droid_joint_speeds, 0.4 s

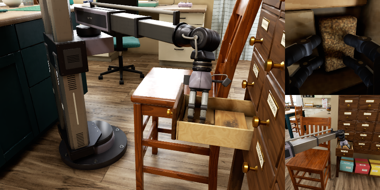R joints 83 185 192 -16 -78 53, 91 -909 678, -24 -24 -94, -66 -67 34, 32, tips 18 -24 147, 18 24 147, -18 24 147, -18 -23 147. Torso joints 579. Camera -382 -1395 1069, 45 79 -42, 87 -50 -1

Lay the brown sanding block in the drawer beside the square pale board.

[0.04, 0.012, 0.012, 0.01, 0.01, -0.04, 0.72, 0.000, 0.000, 0.000, 0.000, 0.000, 0.000, 0.000, 0.000, 0.000, 0.000, 0.000, 0.000, 0.000]
